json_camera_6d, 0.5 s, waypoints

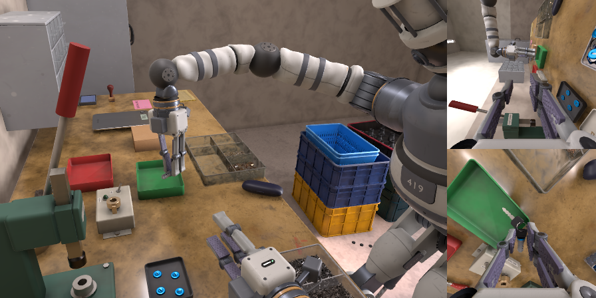R -130 43 845, 4 94 33, 89 12 -45, 21. L -1 132 525, -47 -39 79, 2 89 45, 32. Camera 501, 3 -90 -44
{"right": {"position": [-0.130, 0.043, 0.845], "rotation": [0.463, -0.311, 0.830, 0.886, 0.122, -0.448], "gripper": 0.021}, "left": {"position": [-0.001, 0.132, 0.525], "rotation": [0.881, -0.233, 0.412, 0.023, 0.890, 0.455], "gripper": 0.032}}

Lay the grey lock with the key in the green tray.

{"right": {"position": [-0.176, 0.031, 0.887], "rotation": [0.369, -0.405, 0.837, 0.916, 0.309, -0.255], "gripper": 0.016}, "left": {"position": [0.000, 0.132, 0.525], "rotation": [0.881, -0.234, 0.412, 0.023, 0.890, 0.455], "gripper": 0.032}}
